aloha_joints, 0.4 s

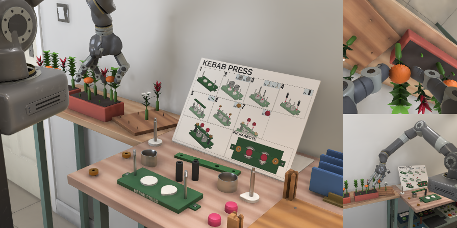R joints 8 51 34 91 -55 43 -70, 702 180 172, 22 6 -97, -26 97 0, 29, tips 0 -28 176, 30 112 167, 0 24 178, -30 113 166. Torso joints 935. Camera -544 -671 583, 85 41 -34, 44 -90 1
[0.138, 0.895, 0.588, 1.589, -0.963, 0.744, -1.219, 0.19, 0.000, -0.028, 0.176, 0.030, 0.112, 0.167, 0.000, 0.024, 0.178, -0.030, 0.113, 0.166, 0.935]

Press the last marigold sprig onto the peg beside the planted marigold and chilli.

[0.016, 0.951, 0.570, 1.466, -0.973, 0.790, -1.180, 0.09, 0.000, -0.025, 0.175, 0.030, 0.112, 0.167, 0.000, 0.021, 0.177, -0.030, 0.113, 0.166, 0.935]
